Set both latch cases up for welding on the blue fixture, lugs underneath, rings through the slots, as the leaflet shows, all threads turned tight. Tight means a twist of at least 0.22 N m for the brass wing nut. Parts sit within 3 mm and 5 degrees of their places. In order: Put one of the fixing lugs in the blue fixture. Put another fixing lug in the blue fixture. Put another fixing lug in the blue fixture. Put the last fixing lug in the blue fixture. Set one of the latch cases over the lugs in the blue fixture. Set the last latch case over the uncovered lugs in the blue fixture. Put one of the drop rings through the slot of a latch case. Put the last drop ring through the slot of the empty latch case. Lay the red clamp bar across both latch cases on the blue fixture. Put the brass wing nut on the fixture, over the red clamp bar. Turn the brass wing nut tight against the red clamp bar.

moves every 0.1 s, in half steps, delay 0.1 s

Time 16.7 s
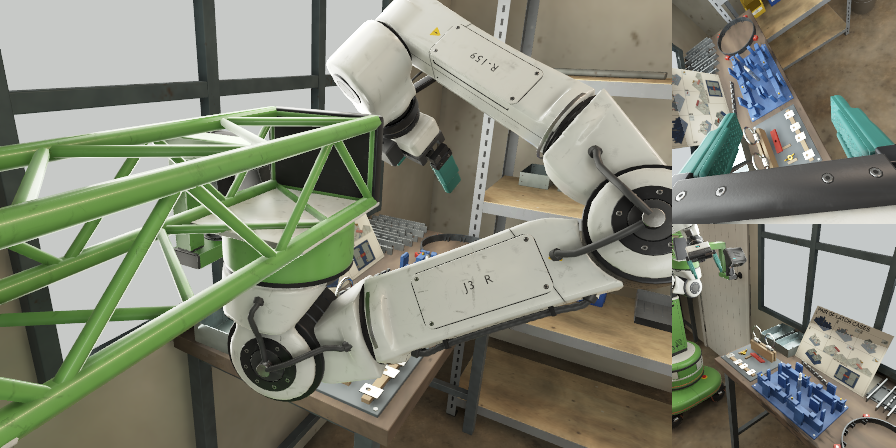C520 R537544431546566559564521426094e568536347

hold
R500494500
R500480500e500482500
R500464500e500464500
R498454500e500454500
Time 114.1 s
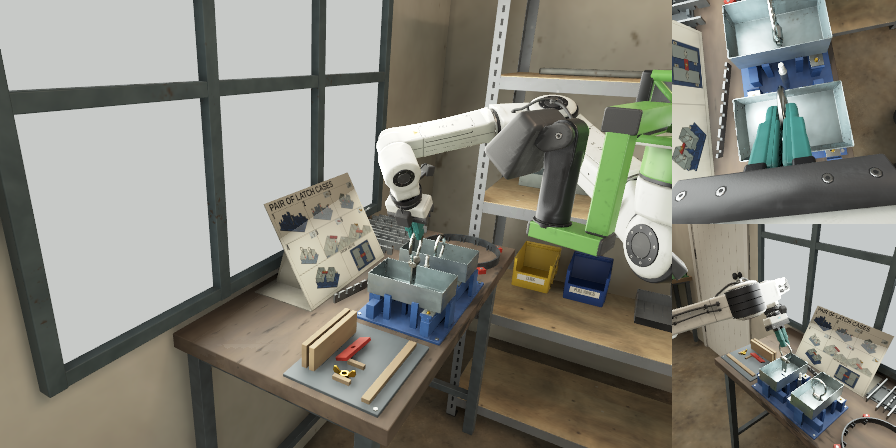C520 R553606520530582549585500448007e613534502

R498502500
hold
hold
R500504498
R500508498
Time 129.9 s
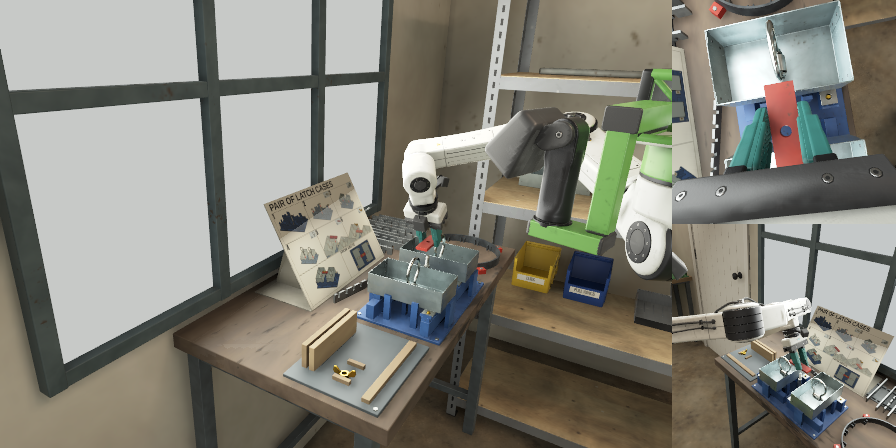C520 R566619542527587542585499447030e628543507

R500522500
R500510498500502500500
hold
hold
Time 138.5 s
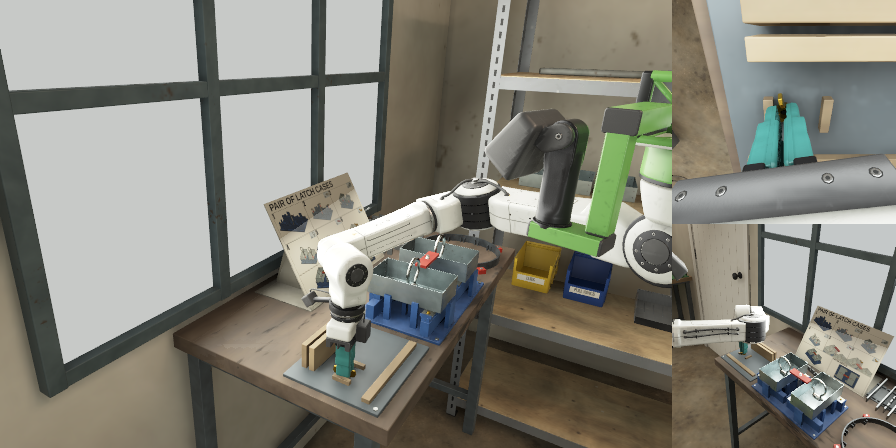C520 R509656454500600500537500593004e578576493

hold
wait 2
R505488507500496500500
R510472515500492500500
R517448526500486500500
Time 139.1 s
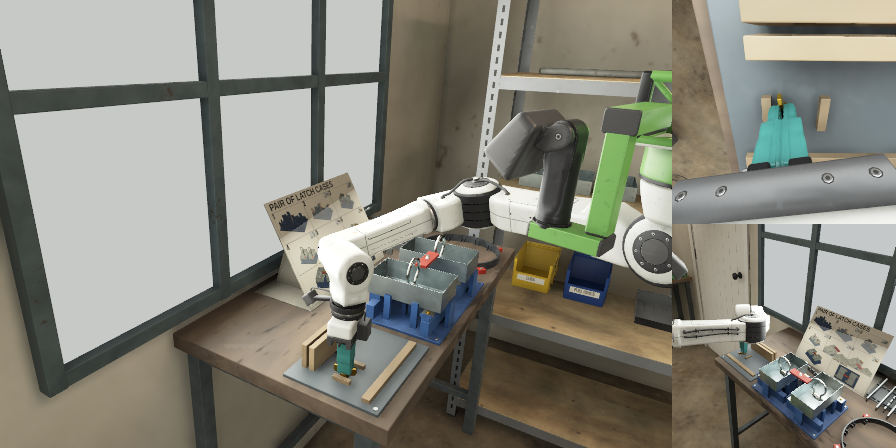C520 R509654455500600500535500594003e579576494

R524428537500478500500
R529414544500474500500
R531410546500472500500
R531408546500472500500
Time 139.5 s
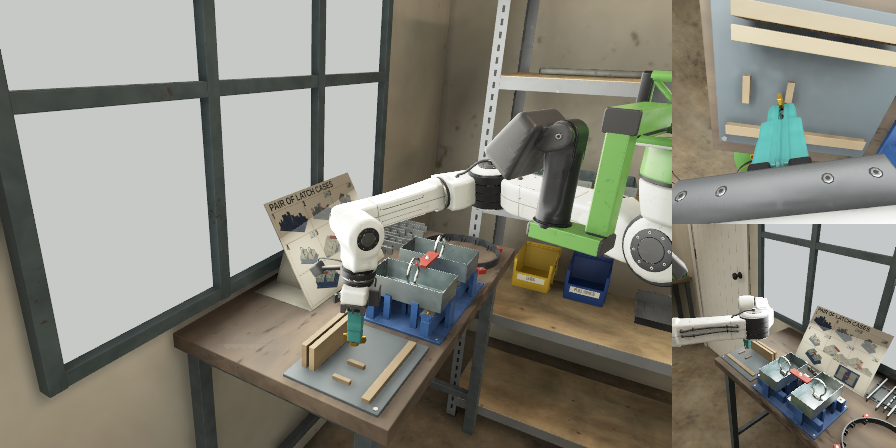C520 R514638463499600500519500598003e586567499

R532408548500472500500
R534416551500472498500
R536426555498470498500
R543448564498470500500
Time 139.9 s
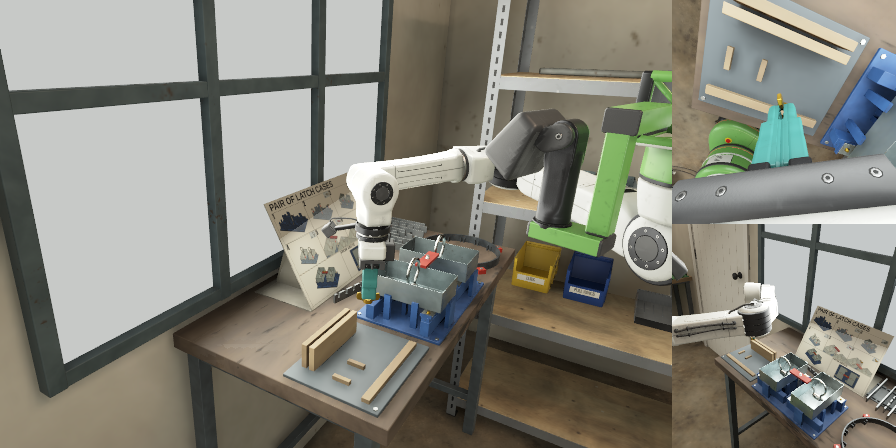C520 R521620474500600500498500600003e597556503

R549468577500468500500
R554486583500468500500
R556494587500468500500
R560500590500466500500
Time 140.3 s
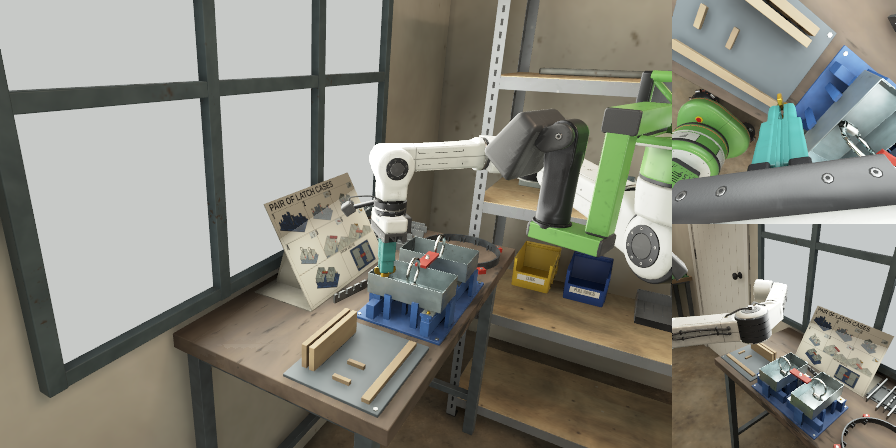C520 R532614490500600499475500597003e611553507

R560500590500466500500
R560500590502466500500
R558500590502466500500
R558500590500466498500
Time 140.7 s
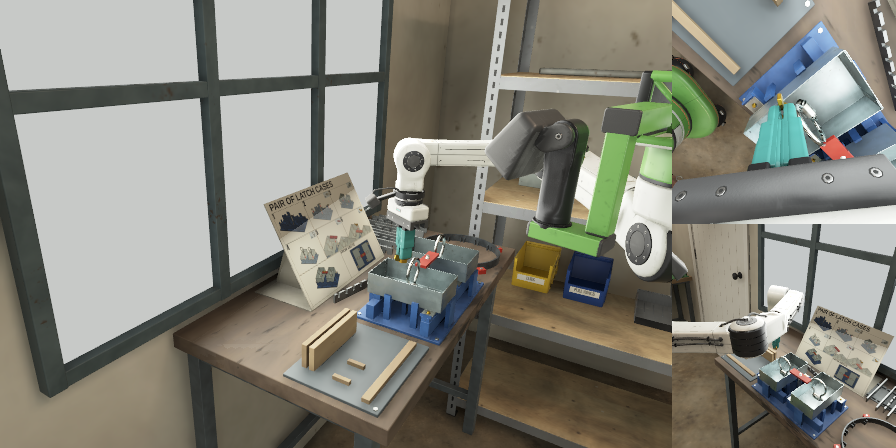C520 R545614509499600500452500588003e626555509

R558500590500466498500
R556502585500468500500
R553506579500470500500
R543516564502474500500
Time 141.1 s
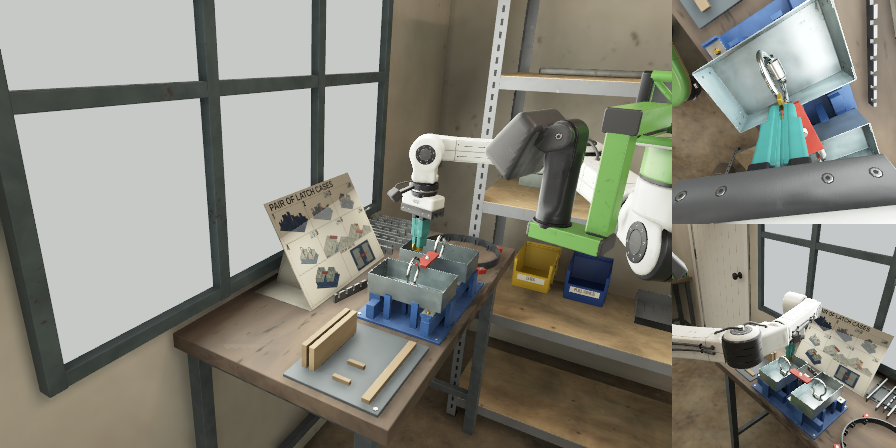C520 R557614528500600499432501574003e636556510

R532524548502478500500
R524528537500482500500
R520530531500486500500
R514524520500492500500
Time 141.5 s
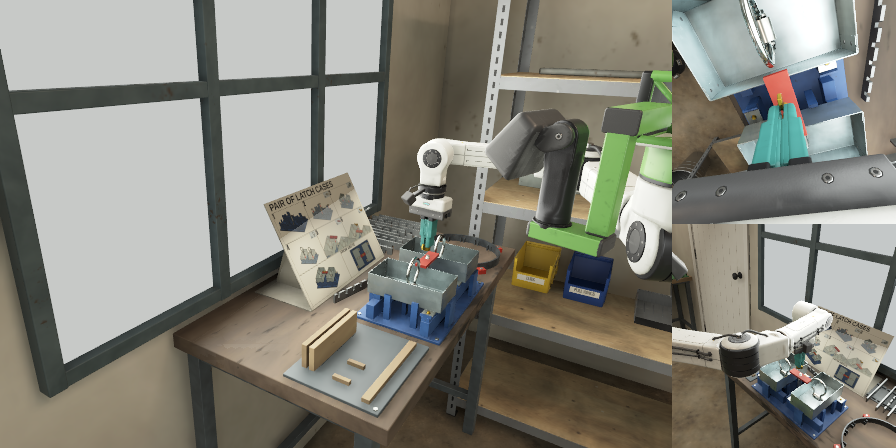C520 R563620538500600499422500562003e640559510

R509516511502494500500
hold
hold
hold
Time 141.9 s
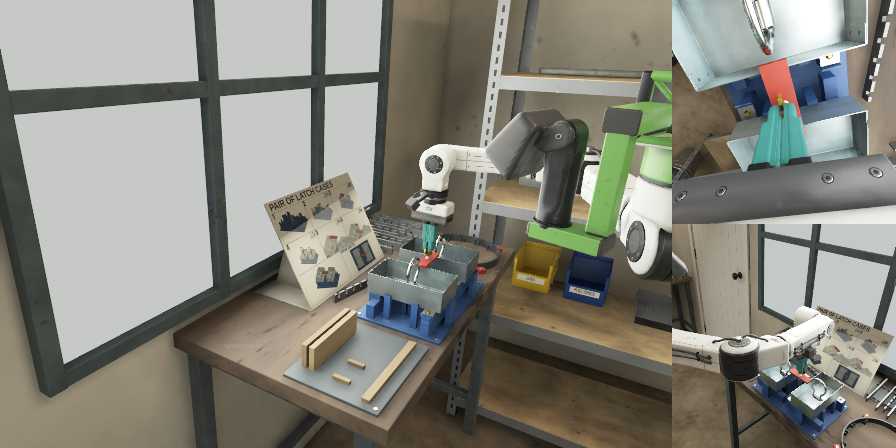C520 R565623540500600500420500559003e642562510

R500500500
R498502500
R498504502
R498506502
R500506500
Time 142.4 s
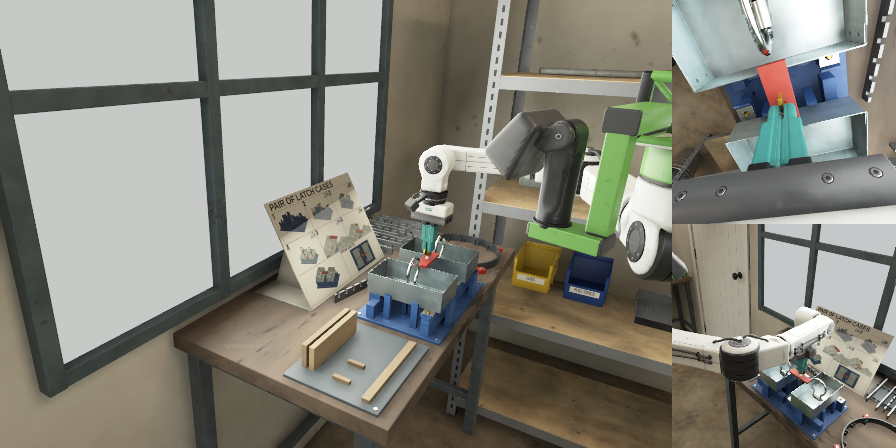C520 R565624541500600500420500559003e641562510

R500506498
R500504500
R498502500498508500500
R500500500500544502500
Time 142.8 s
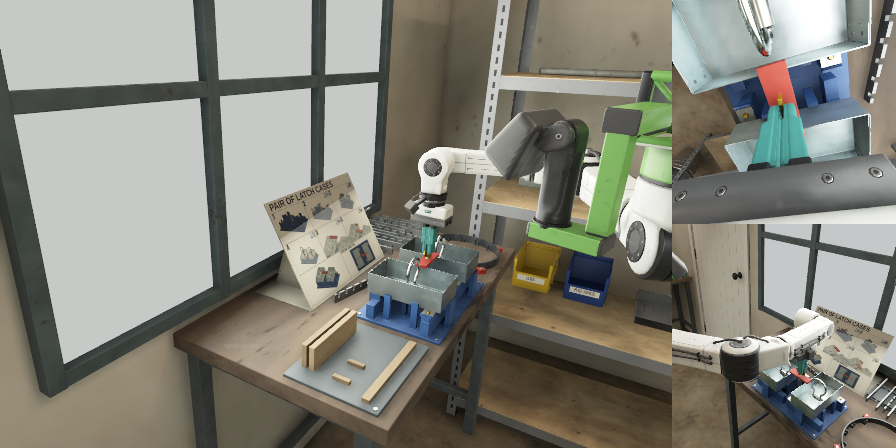C520 R565625540500600500420500560003e641563510

R500500500500582502500e502504500
R500500500500602500500
R498500500500606500500
R498500500500606500500
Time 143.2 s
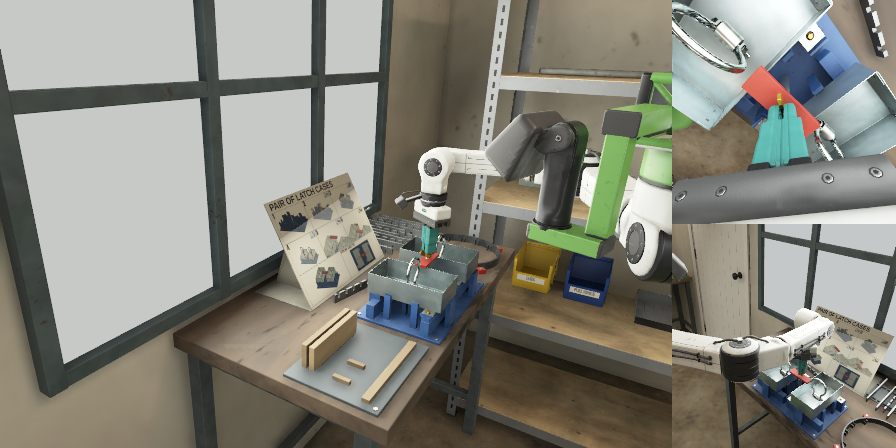C520 R565625540500600500467501594003e641563510

R498500502500606500500
R498500502502606500500
R498500502502606500500e502504500
R498500502502606500500
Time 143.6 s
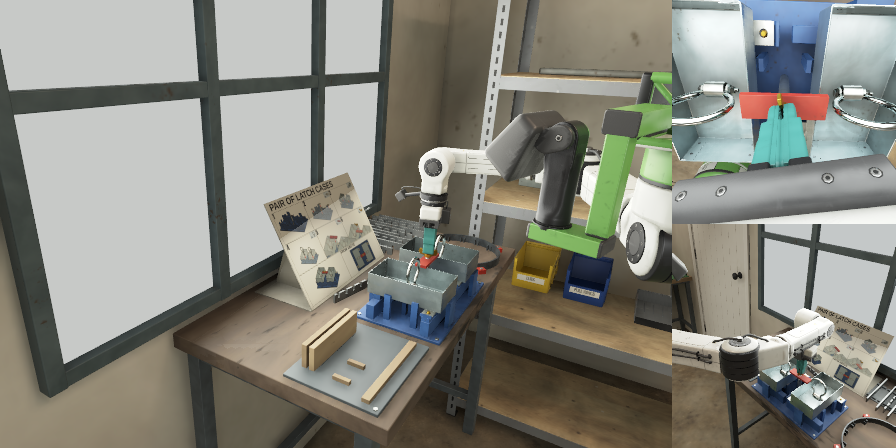C520 R565625540500600500542500591003e641562510

R498500502500606500500
R498500502500606500500
R500500504502606500500
R500500504502606500500
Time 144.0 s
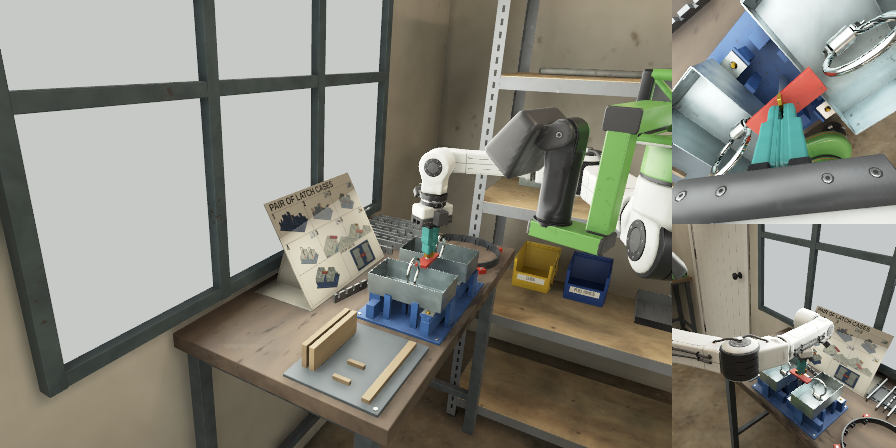C520 R565625540500600500594500535003e641562510

R500500504502606500500
R500500504502608500500
R500500504500608500500
R500500504500606500500
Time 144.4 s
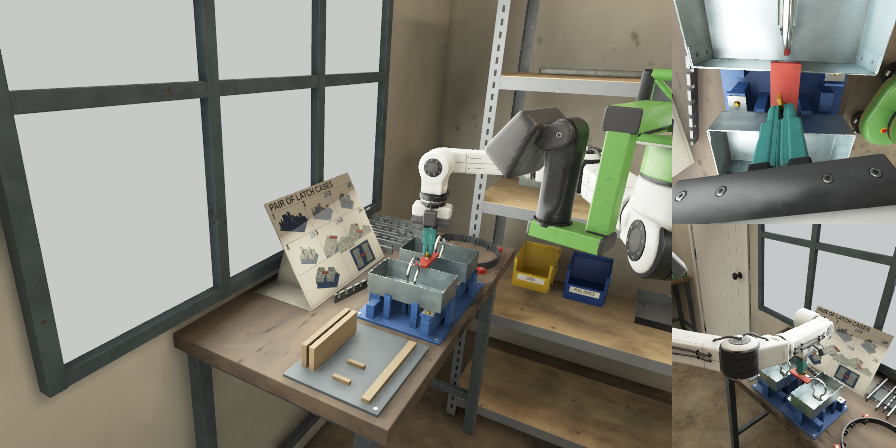C520 R565625540500600500591500459003e641561510

R500500504502606500500
R502500502502606500500
R502500502500606500500
R502500502500606498500
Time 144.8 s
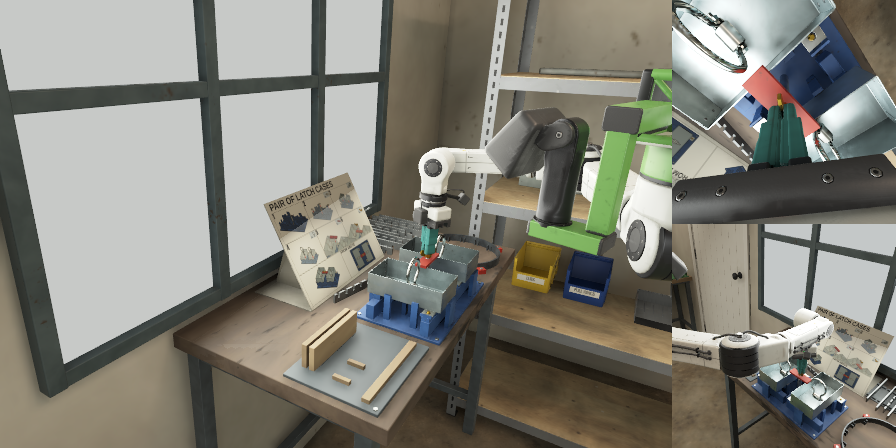C520 R565625540500600500527500404003e641559510

R502500502500600498500
R502500502500564500500
hold
R502498502500504498500
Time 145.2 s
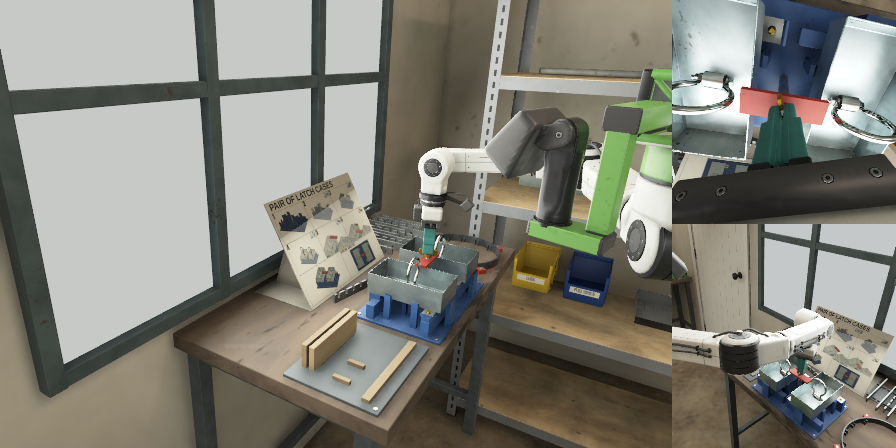C520 R565625540500600500480500402003e641558510

hold
hold
R502500502502500498540
R502500502502500498540
R502500502500498500540
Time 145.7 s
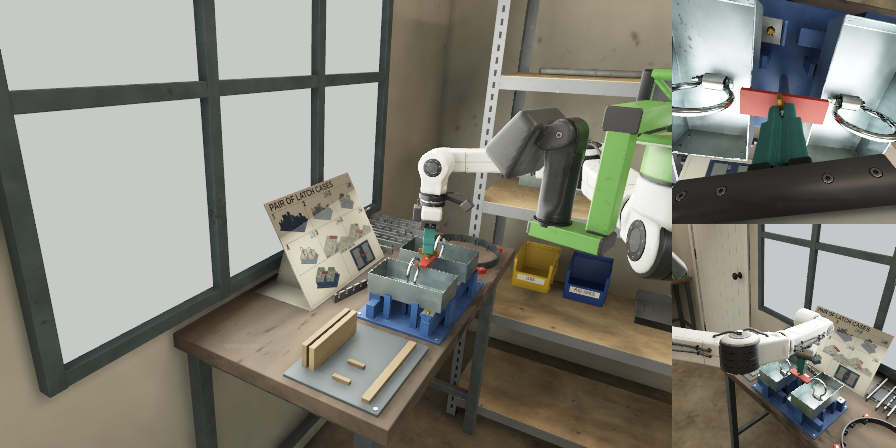C520 R565625540500600500479500402003e641558510

R502500502500498500540
R502498500500500498540
R500498498500500498538
hold
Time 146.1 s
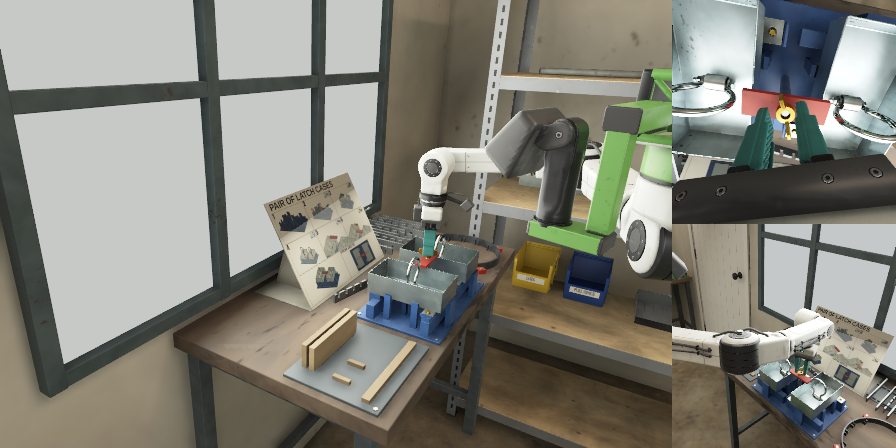C520 R565625541501600500479500402031e641558510

hold
hold
hold
hold
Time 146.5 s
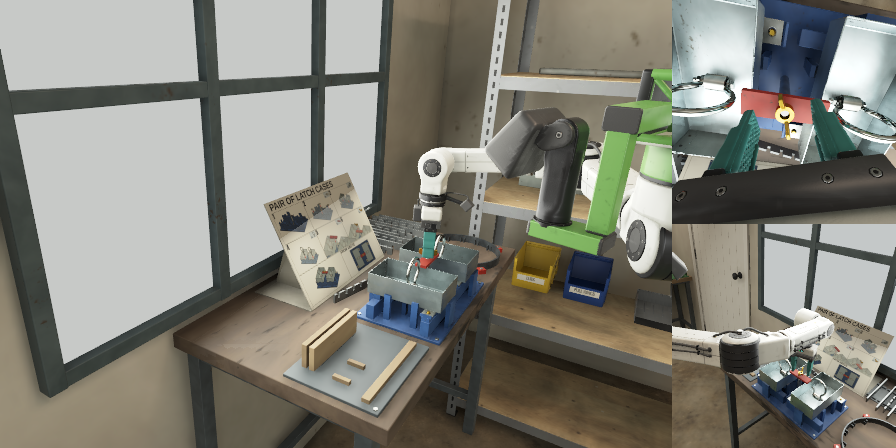C520 R565625540501600500480500402055e640558510

hold
R500498500500454500500
R500498500500408500500
R500500500500390502500
R500500500500388502500
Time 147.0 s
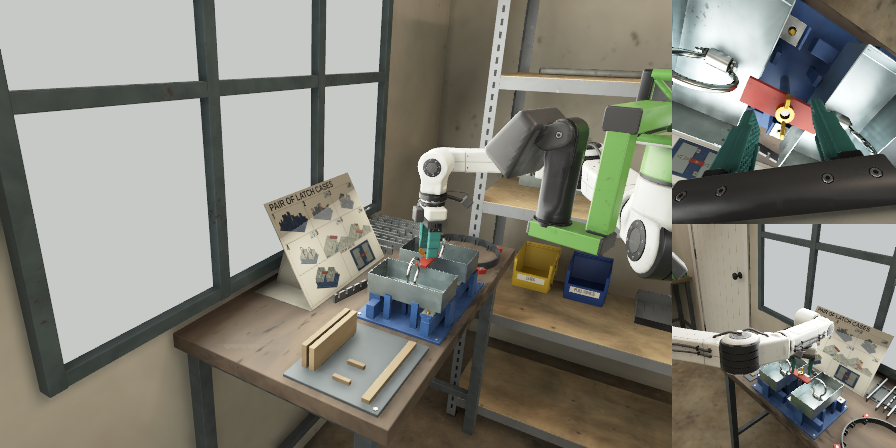C520 R565625541500600500522500402055e640558510

R500500500500388500500
R500500498500388500500
R500500498500388500500
R500498500500388500500
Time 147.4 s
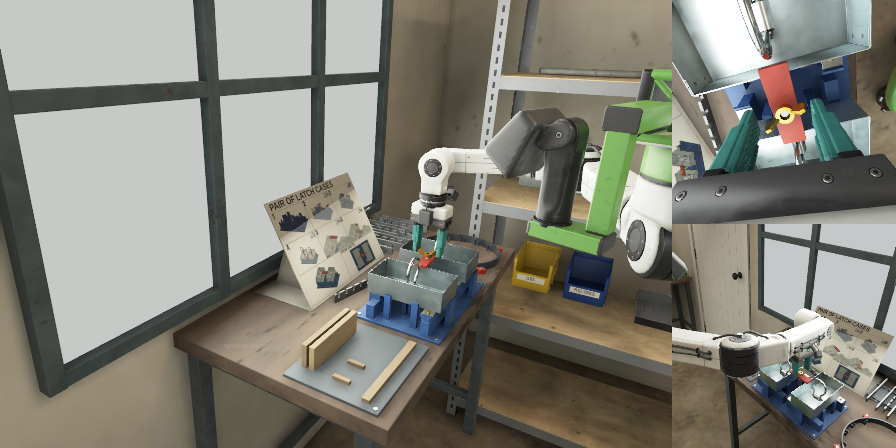C520 R565625540500600500586500450055e641560510

R500498500500388500500
R500500500500388500500
R500500500500388500500
R500500500500388500500
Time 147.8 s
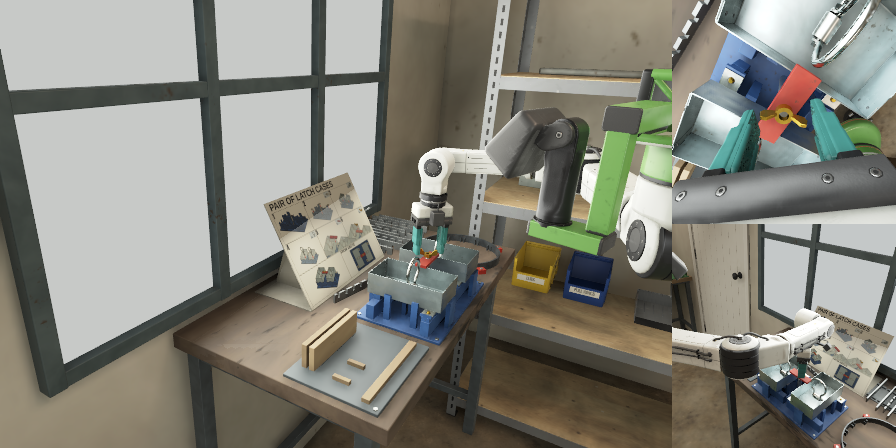C520 R565625541500600500596500529055e641561510

R500498500500388502500e502510500
R500498500500388502500
R500500500500388500500
R500500498500388500500
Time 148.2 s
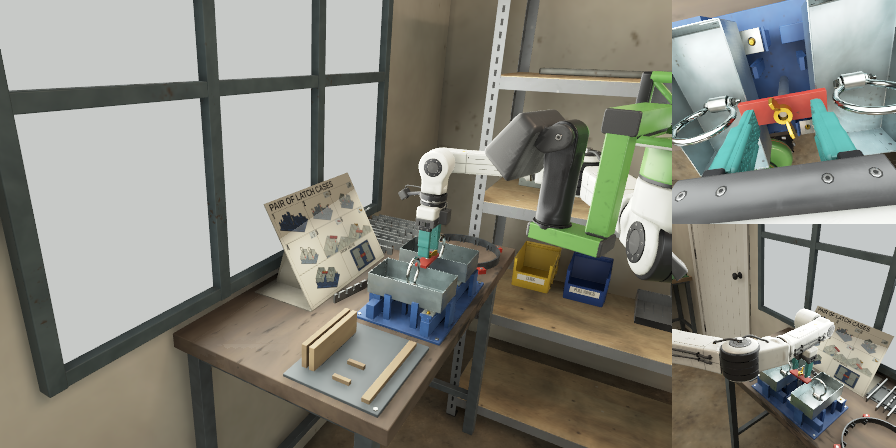C520 R565625541500600500544501590055e641562510

R500500498500388500500
R500500500500388500500
R500500500500388500500
R500500500500388500500
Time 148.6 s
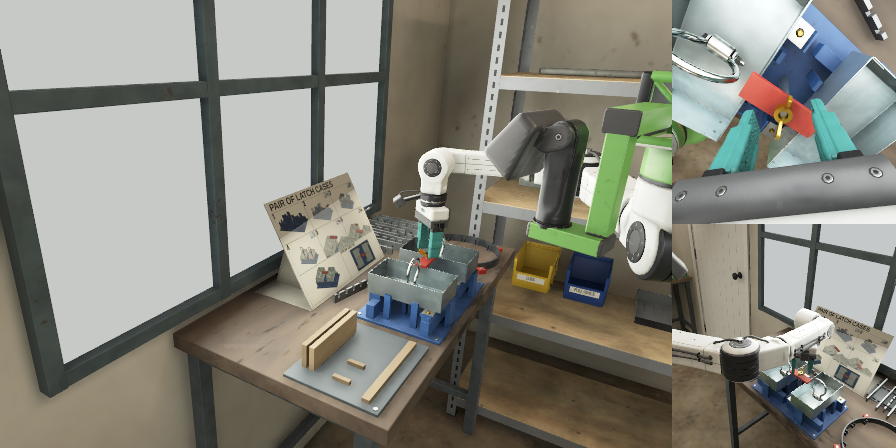C520 R565625540500600500464500593055e641563510

R502498500500388500500
R500498500500388500500
R500500500500388500500
R500500498500388500491
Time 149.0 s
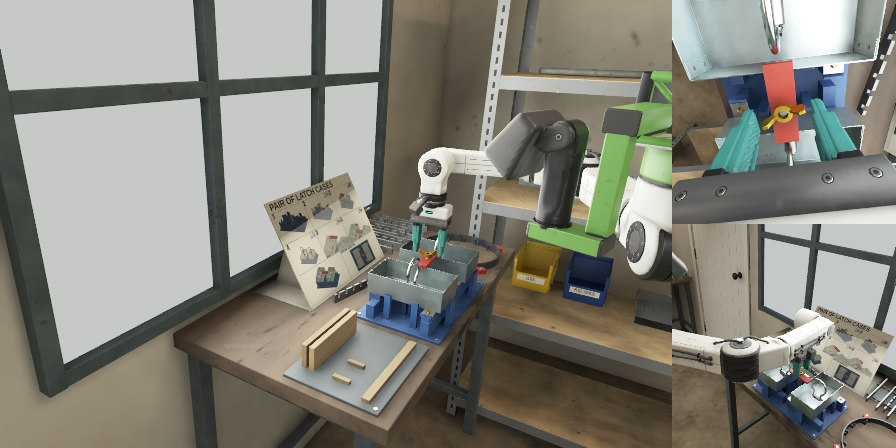C520 R565625541500600500407500537055e641563510

R500498498500388500500
R500498500500388500473
R500500500498388500500
R500500500500396500500
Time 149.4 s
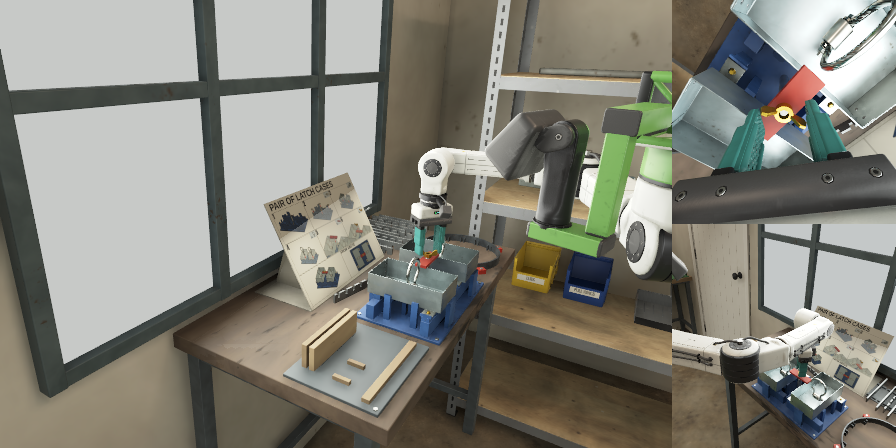C520 R565625540500600500410500457039e641564510

R502500500500434500500
R502498500500474500500
hold
R500498500500500500472
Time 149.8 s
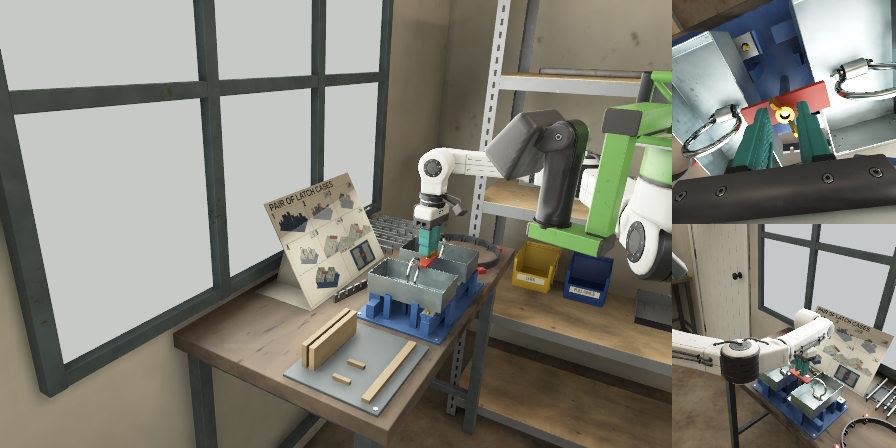C520 R565625541500600500434500425028e641564510

hold
hold
hold
hold
R500500500
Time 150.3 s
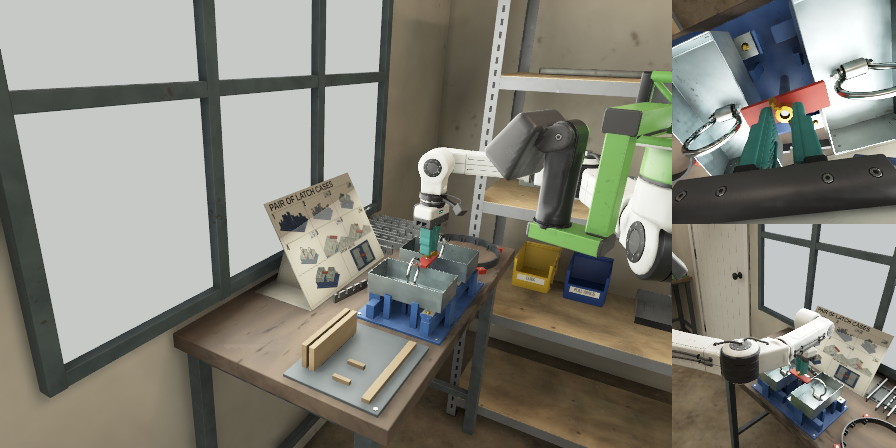C520 R565625540500600500434500425015e641564510

hold
hold
hold
hold
R502500500500546500500
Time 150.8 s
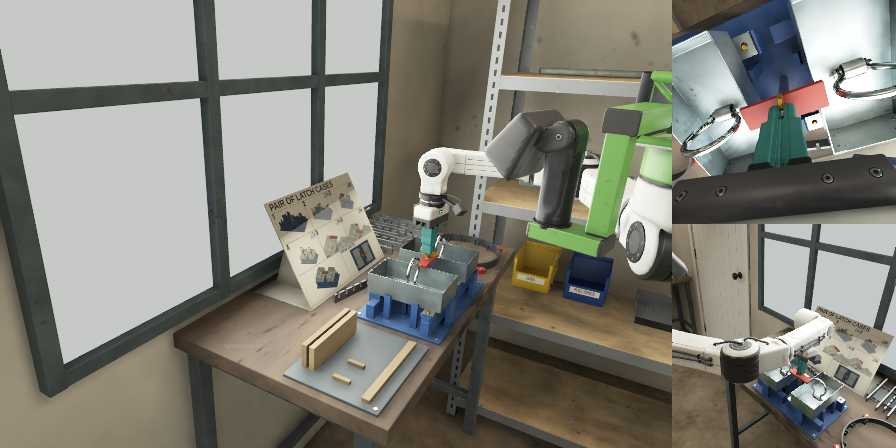C520 R565625540500600500434500425003e641564510

R502500500500592500500
R502500500500612498500e500506500
R500500500500612498500
R500500500500612500500
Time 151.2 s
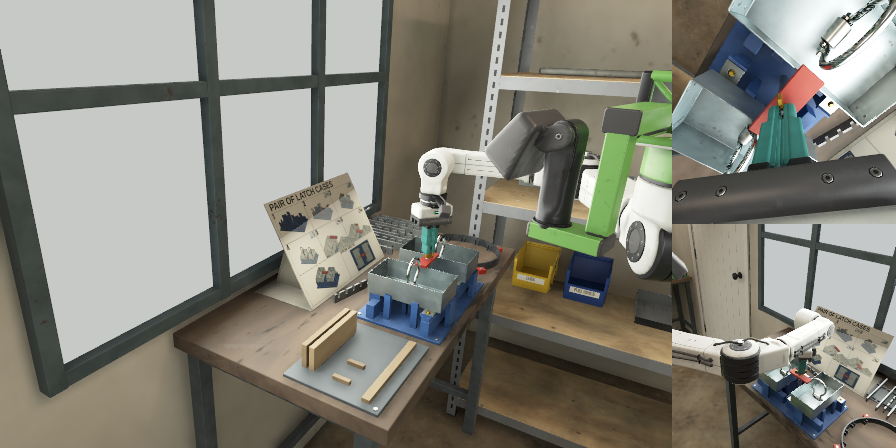C520 R565625540501600500401501489003e641565510

R500500500500612500500
R500500500500612500500
R500500500500612500500
R500500500500614500500
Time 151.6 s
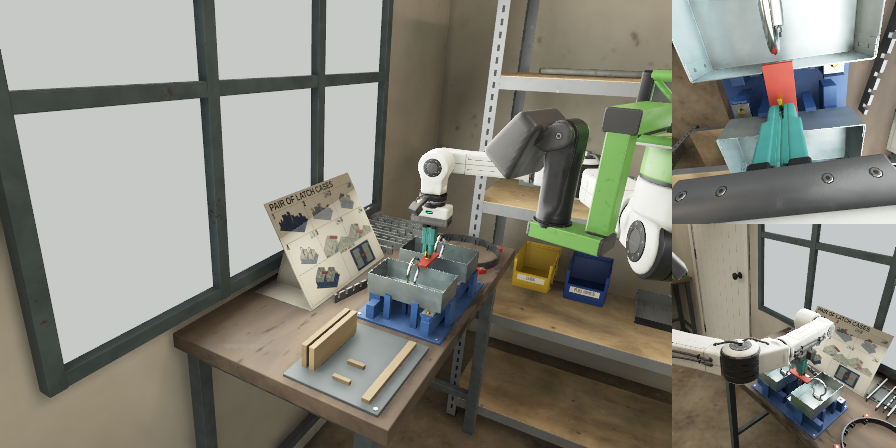C520 R565625540500600499418501557003e641564510

R500500500500614500500
R500500500500612500500
R498500500500612500500
R498500502500612500500
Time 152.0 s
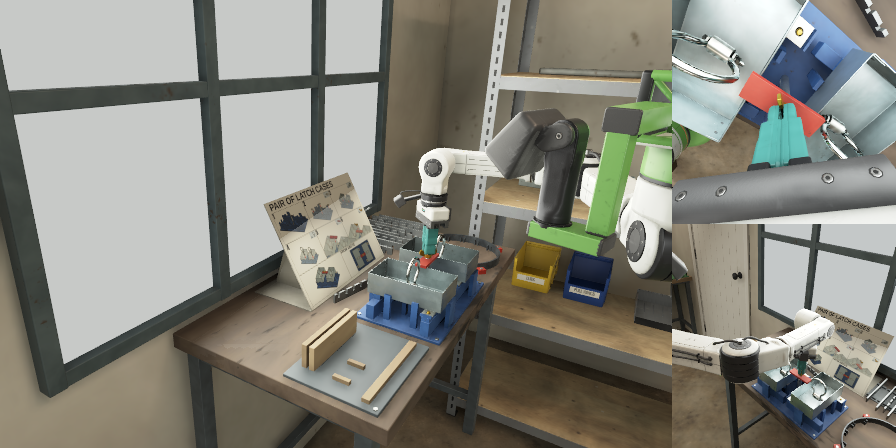C520 R565625540500600499496501600003e641563510

R498500502502612500500
R498500502502612498500
R498500502500612498500
R498500502500612500500
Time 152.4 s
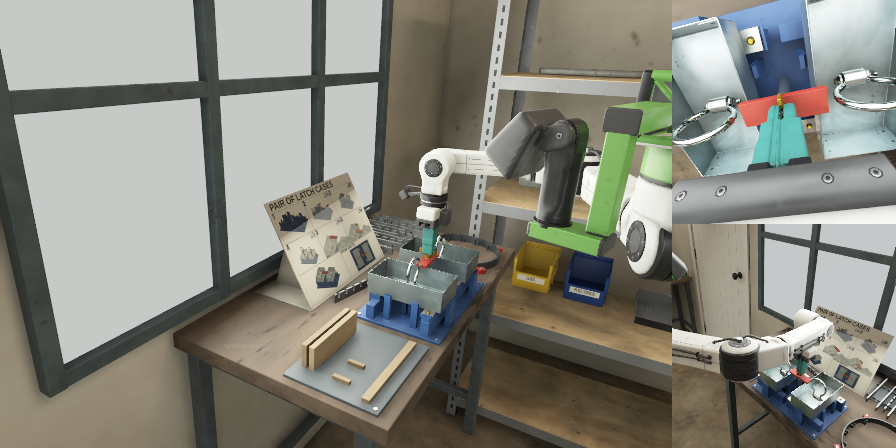C520 R565625540500600500563500578003e642562510

R500500502500612500500
R500500504500612500500e500502500
R500500504500612500500
R500500504500614498500
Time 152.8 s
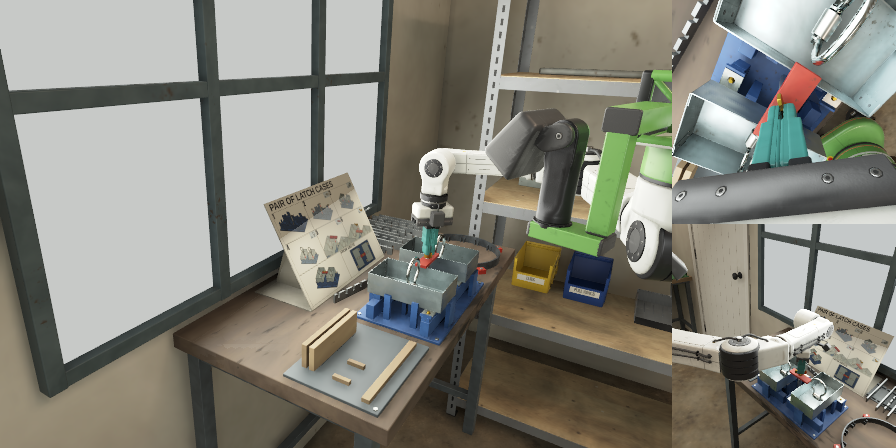C520 R565625540499600500600501497003e642562510

R500500504500614498500
R500500502502612500500
R500500502502612500500
R501500504500612500500
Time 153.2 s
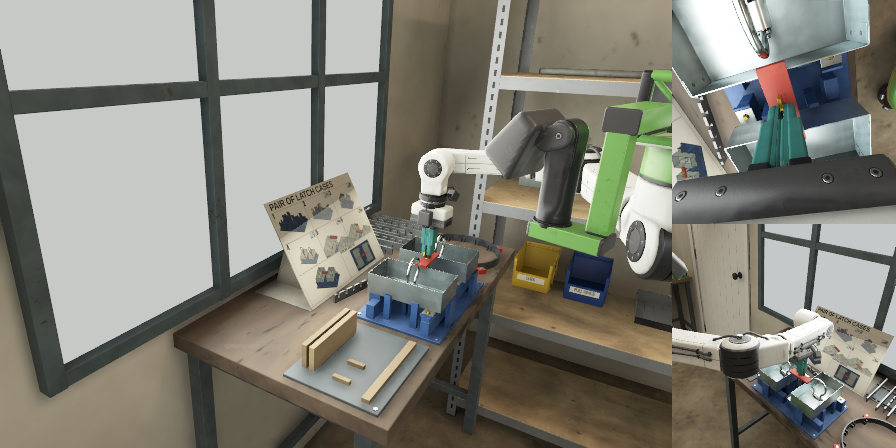C520 R565625540500600500573500431003e641560510

R502500502500612500500
R502500502502612498500
R502500502500606498540
R502500502500568500540
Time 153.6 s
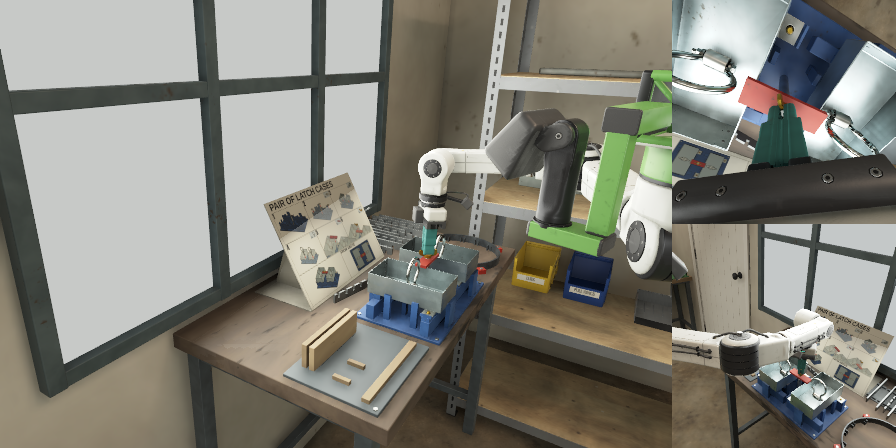C520 R565625540500600500500500400003e641559510

R502500502500526500540
R502500502502504498540
R500500500502500498540
R500498498500498500540
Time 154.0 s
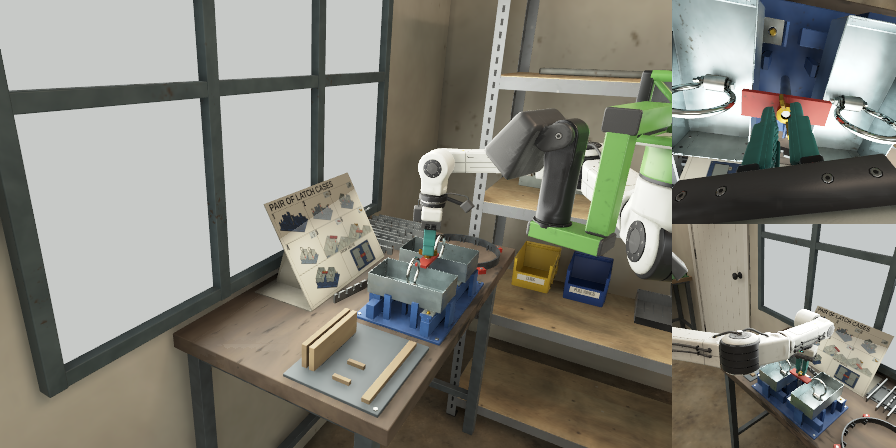C520 R565626541500600500479501402020e641558510

hold
hold
hold
R500500500
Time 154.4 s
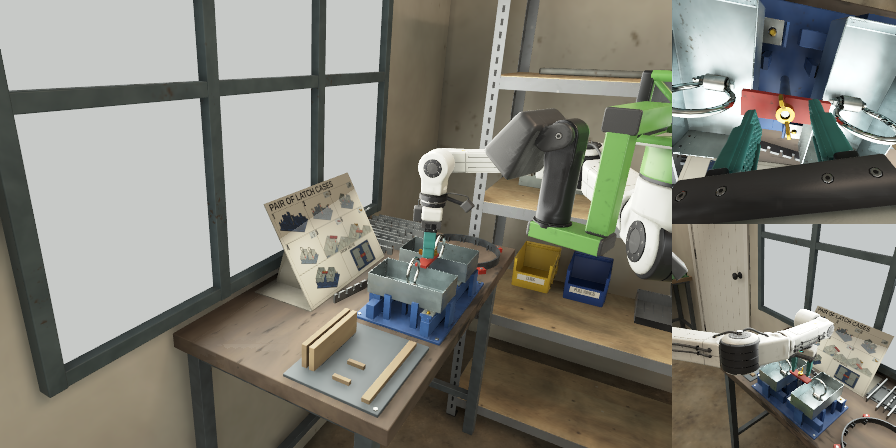C520 R565626541500600500480500402055e641558509

hold
hold
R500500500500456500500
R500500500500410500500
R500498500500390500500
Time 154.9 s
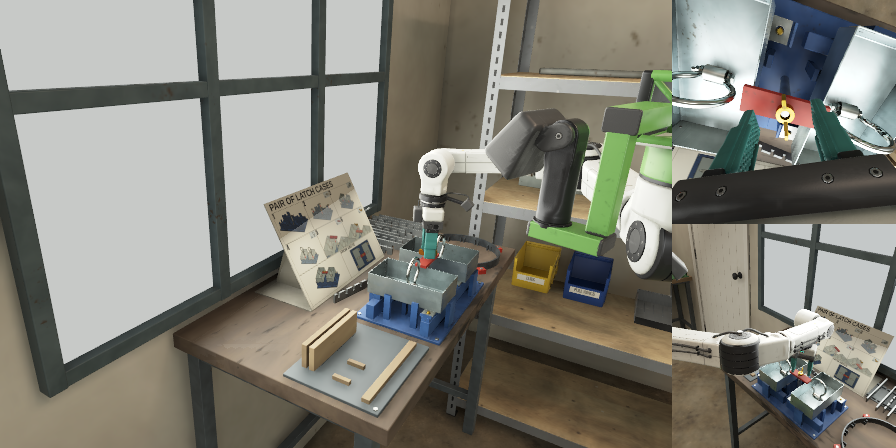C520 R565626541500600500501500400055e641558510

R500498500500388500500
R500500500500388500500
R500500498500388500500e504514500
R500498498500388500500
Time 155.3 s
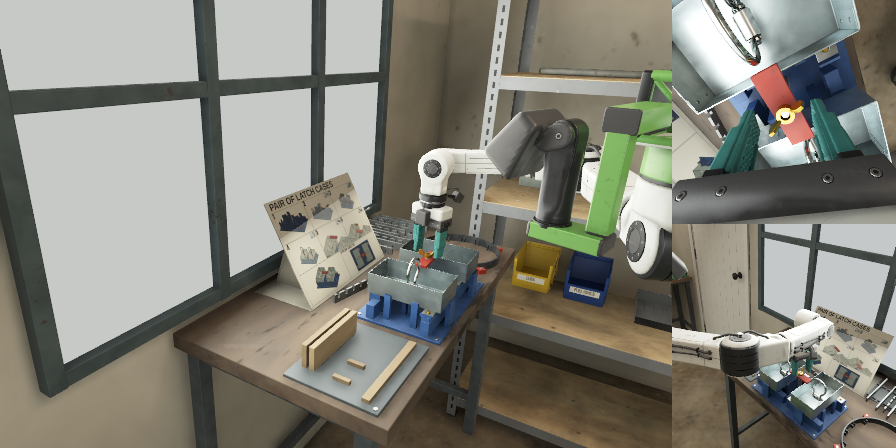C520 R565626541500600500581500441055e641560510

R500500500500388500500
R500500500500388500500
R500500500500388500500
R500498500500388502500
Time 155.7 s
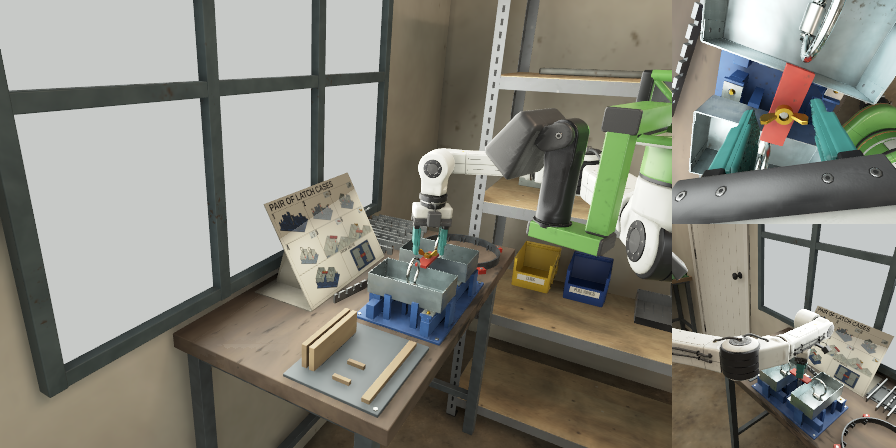C520 R565626541500600500600500508055e641562510

R500498500500388502500
R500500498500388500500
R500500498500388500500
R500500500500388500500
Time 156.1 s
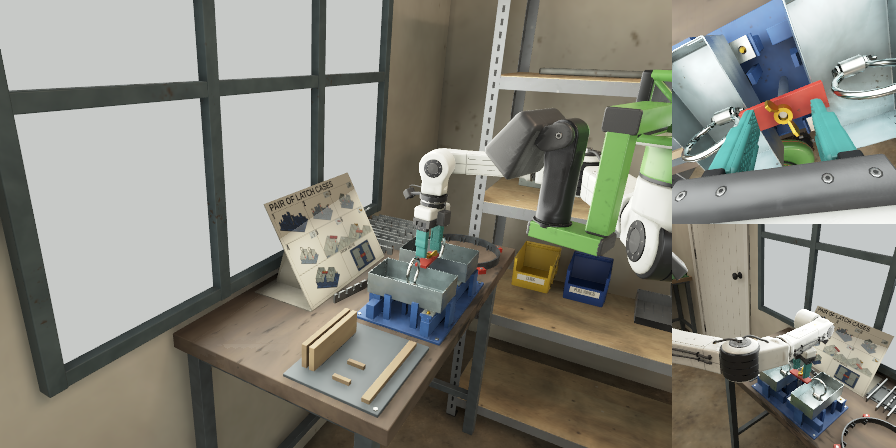C520 R565626540500600500562500579055e641562510

R500498500500388500500
R500498500500388500500
R500500500500388500500
R500500500500388500500
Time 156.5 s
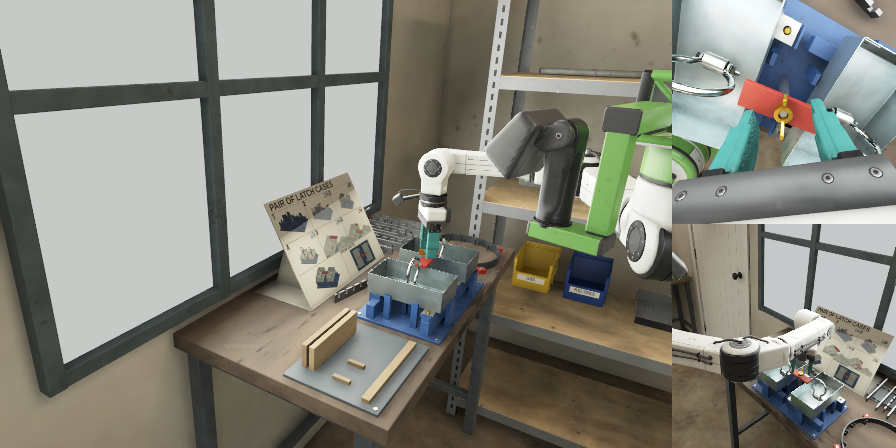C520 R565626541500600500484500599055e641563510

R500500500500388500500
R500498500500388500500
R500498500500388500500
R500500498500388500500
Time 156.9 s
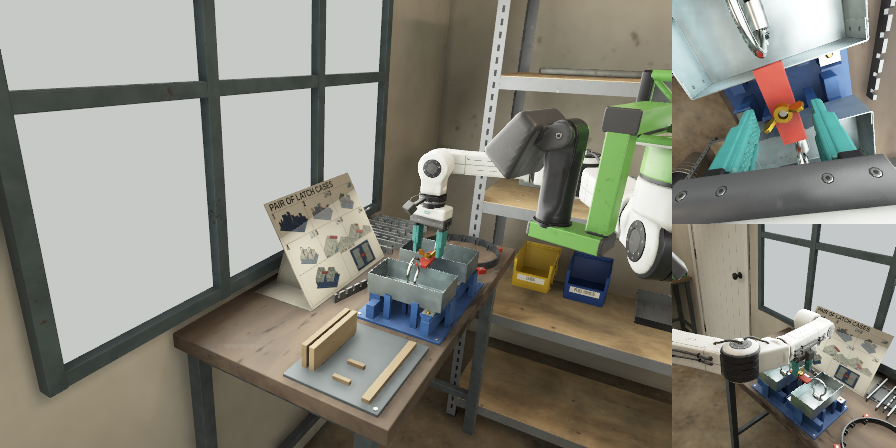C520 R565626541500600500417500555055e641563510

R500500498500388500491
R500498500500388500500
R500498500500388500473
R500500500500388500500
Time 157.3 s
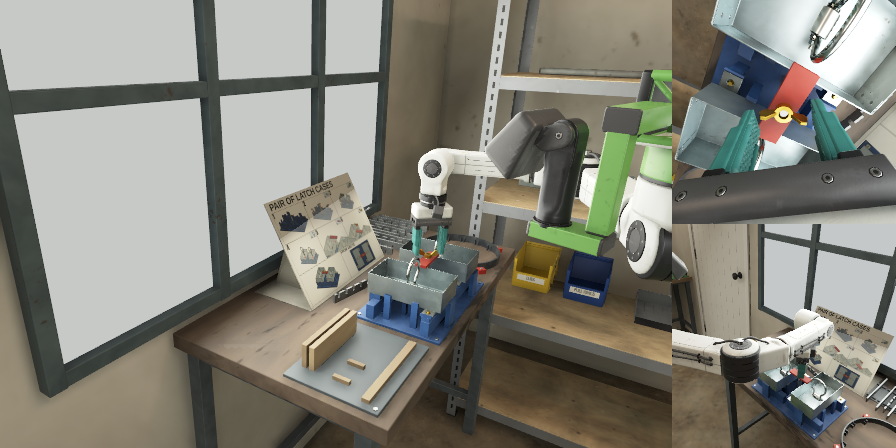C520 R565626540500600500403500477055e641564510

R502500500500394500500
R502500500500434500500
R500498500500476500500
hold
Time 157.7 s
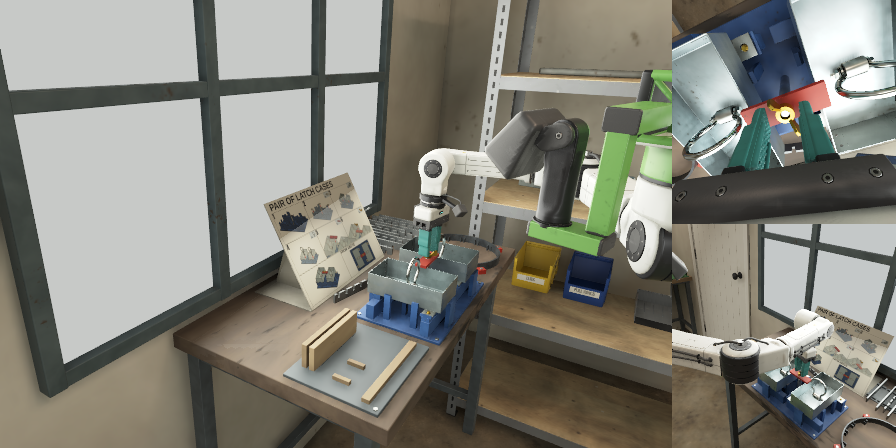C520 R565626541500600500433500425028e641564510

R500498500500500500472
R500500500
hold
R502500500
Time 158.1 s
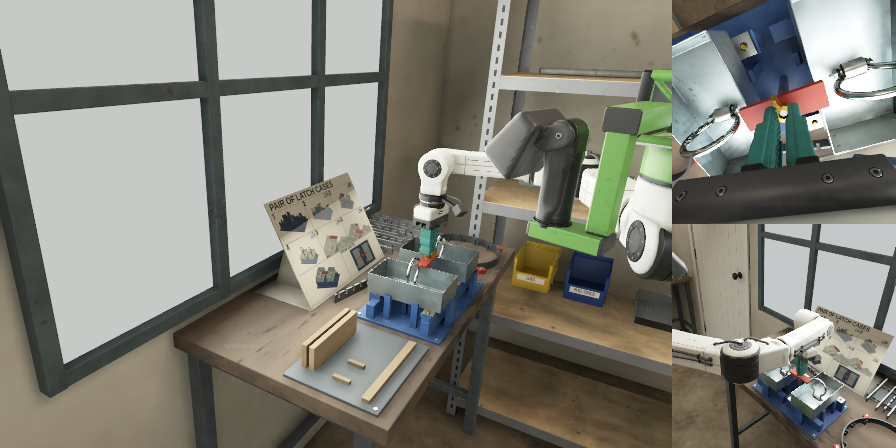C520 R565626540500600500434500425006e641564510

hold
hold
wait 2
R502500500500546498500e500508500
R502500500500590498500
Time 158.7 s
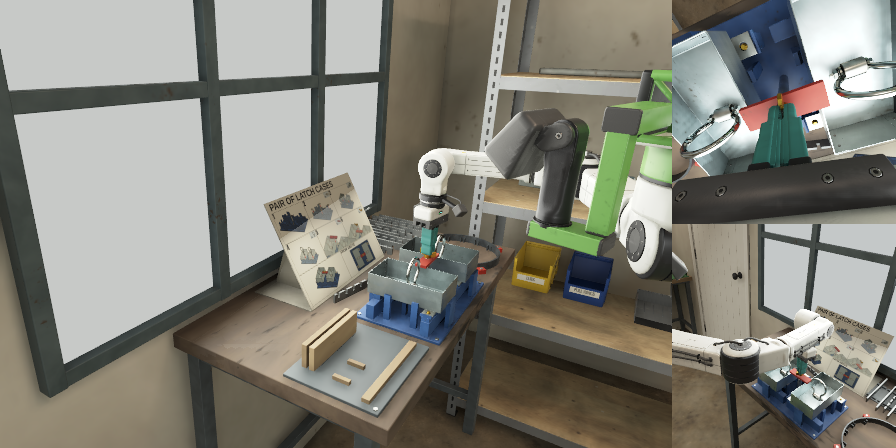C520 R565626540500600500431500428003e641564510

R502500500500610500500
R502500500500612500500
R500500500500612500500
R500500500500612500500
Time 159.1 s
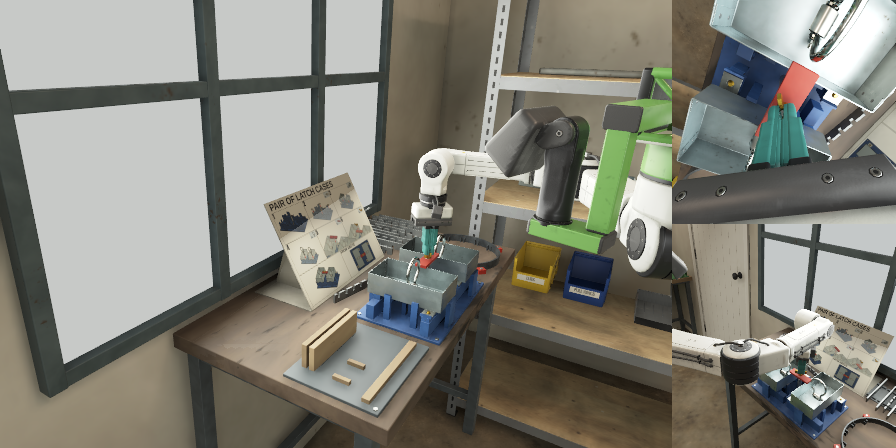C520 R565626541500600500400500499003e641565510

R500500500500612500500
R500500500500612500500
R500500500500612500500
R498500500500612500500
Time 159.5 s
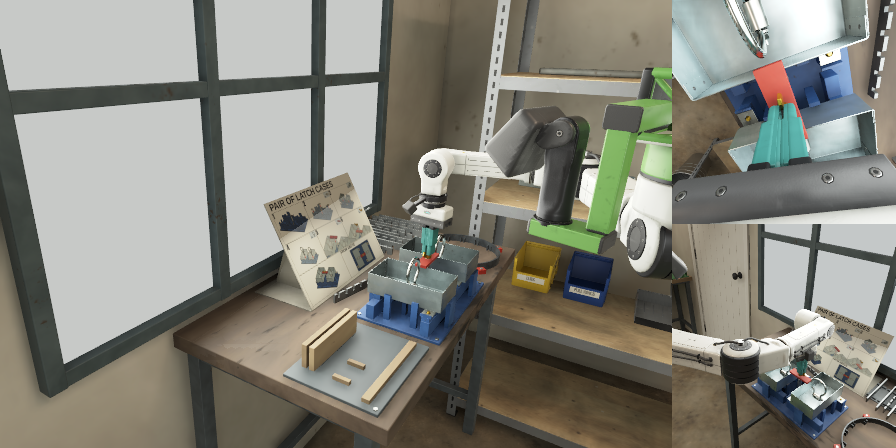C520 R565626540500600500431501572003e641564510

R498500500500612500500
R498500500500612500500
R498500502502612500500
R498500502502612500500
